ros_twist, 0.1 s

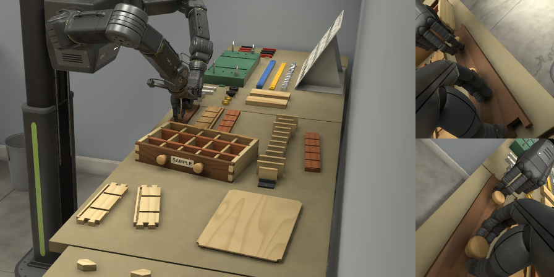R 382 -51 35, 0 -1 -100, 2 100 -1, 29, tips 13 18 104, 20 59 105, 5 60 105, -8 34 51, -18 33 46. L 379 120 26, 0 6 -100, 0 100 6, 38, tips 13 -13 105, 20 -64 106, 5 -64 105, -8 -34 55, -18 -32 50. Base. Camera 884 -1865 720, -20 91 -38, 97 23 4

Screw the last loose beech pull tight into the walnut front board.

right_twist: {linear: {x: -0.002, y: -0.006, z: -0.003}, angular: {x: -0.03, y: 0.00, z: 1.84}}
right_gripper: {position: 0.029}
right_thumb: {thumb_x: 0.000, thumb_y: 0.000, thumb_z: 0.000}
right_index: {index_x: 0.000, index_y: 0.000, index_z: 0.000}
right_middle: {middle_x: 0.000, middle_y: 0.000, middle_z: 0.000}
right_ring: {ring_x: 0.000, ring_y: 0.000, ring_z: 0.000}
right_little: {little_x: 0.000, little_y: 0.000, little_z: 0.000}
left_twist: {linear: {x: 0.000, y: 0.000, z: 0.000}, angular: {x: 0.00, y: 0.00, z: 0.00}}
left_gripper: {position: 0.039}
left_thumb: {thumb_x: 0.000, thumb_y: 0.000, thumb_z: 0.000}
left_index: {index_x: 0.000, index_y: 0.000, index_z: 0.000}
left_middle: {middle_x: 0.000, middle_y: 0.000, middle_z: 0.000}
left_ring: {ring_x: 0.000, ring_y: 0.000, ring_z: 0.000}
left_little: {little_x: 0.000, little_y: 0.000, little_z: 0.000}
cmd_vel: {linear: {x: 0.000, y: 0.000}, angular: {z: 0.00}}
